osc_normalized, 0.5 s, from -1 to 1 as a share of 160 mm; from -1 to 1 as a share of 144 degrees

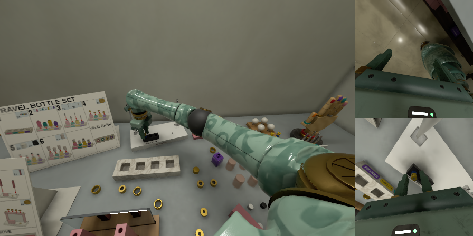R 632 -178 75, 0 0 -100, 61 -79 0, 30. L 271 399 48, 0 -1 -100, 0 -100 1, 110. Base. Head -35 38. Camera 152 -49 548, 65 -45 -62, -57 -82 0

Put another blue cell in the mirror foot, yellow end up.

[-0.147, -0.274, 0.257, 0.000, 0.000, 0.000, 0.45, 0.000, 0.000, 0.000, 0.000, 0.000, 0.000, -1.00, 0.000, 0.000, 0.000, 0.000, 0.000]
